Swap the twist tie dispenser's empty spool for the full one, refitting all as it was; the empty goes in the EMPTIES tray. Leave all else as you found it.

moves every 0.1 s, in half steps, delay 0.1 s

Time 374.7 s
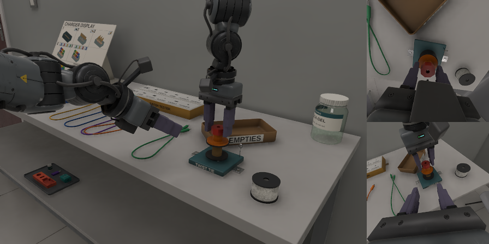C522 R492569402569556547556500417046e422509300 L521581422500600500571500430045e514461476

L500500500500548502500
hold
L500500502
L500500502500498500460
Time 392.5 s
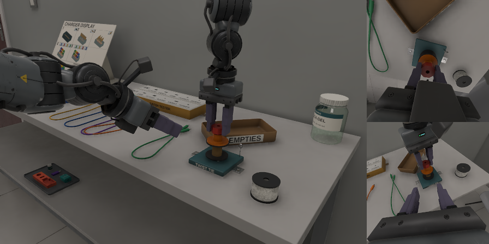C522 R492569402569556547556500417046e422509300 L521580422500600500587500451033e514462477

L500498500500390500500
L500498500500390500500
L500498500500390500500
L500498500500390500500
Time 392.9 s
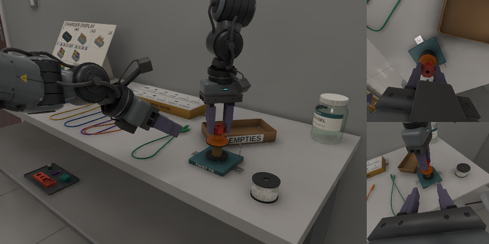C522 R492569402569556547556500417046e422509300 L521580422500600500595500532033e511470482

L500498500500390500500
L500498500500390500500
L498498500500392500500
L498498500500392500500
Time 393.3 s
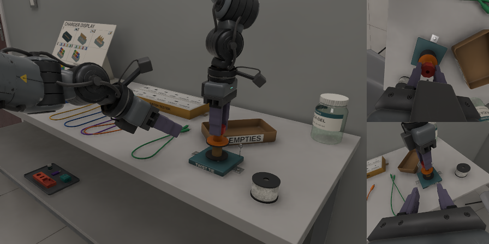C522 R492569402569556547556500417046e422509300 L521580422500600500540500592033e508478486

L498498500500390500500
L500498500500390500500
L500498500500392500500
L500498500500390500500e496508501
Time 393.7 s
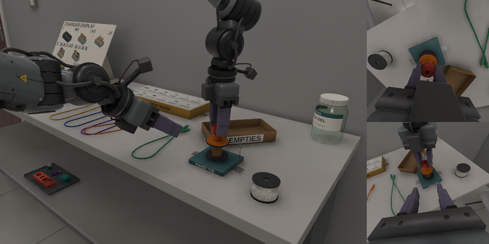C522 R492569402569556547556500417046e422509300 L521580422500600500459500591033e505484488

L500496500500390500500e502498500
L500496500500390500500e502496500
L500496500500390500500e502498498
L500496500500392500500e502498498
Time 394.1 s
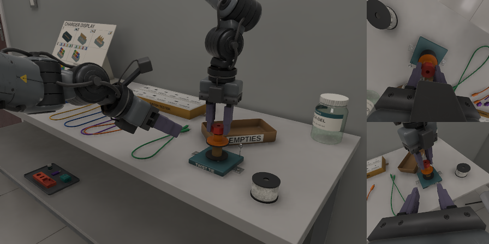C522 R492569402569556547556500417046e422509300 L521580422500600500405500531033e504486489

L500496500500392500500e500500500
L500496500500390500500e500502500
L500496500500390500500e502496500
L500496500500390500500e502498498
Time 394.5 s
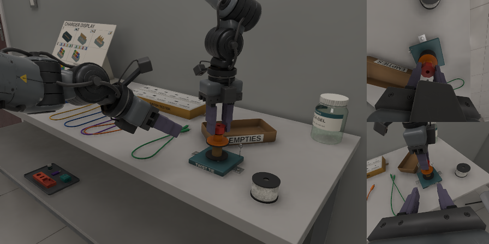C522 R492569402569556547556500417046e422509300 L521580422500600500413500451033e504486489

L500496500500390502500e502496498
L500496500500390500500
L500496500500398500500e492516501
L500496500500410502500
